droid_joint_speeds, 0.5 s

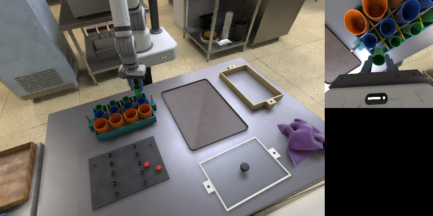R joints 19 19 140 0 21 11, 380 -107 112, 0 0 -100, -49 -87 0, 36. Torso joints 493. Base. Camera 990 -162 649, -62 17 -76, 35 93 -7

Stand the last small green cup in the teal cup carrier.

[0.00, 0.19, 0.01, 0.01, -0.20, -0.01, 0.79, 0.000, 0.000, 0.000, 0.000]
